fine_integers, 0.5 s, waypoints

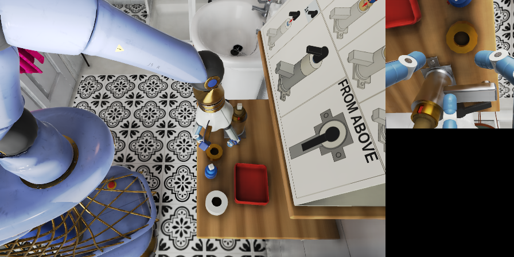R 514 -129 893, 16 -7 -98, -36 93 -13, 63, tips 0 -38 147, 34 20 147, -34 20 146. Camera 335 -405 1486, 18 47 -86, 92 -39 -3
51377,-12859,89320,-5611,29437,-1520,6267,0,-3843,14664,3449,1962,14670,-3444,2015,14629

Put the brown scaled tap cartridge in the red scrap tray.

56762,-10137,96479,7112,27573,-774,6098,0,-3826,14664,3362,1903,14668,-3394,1976,14626
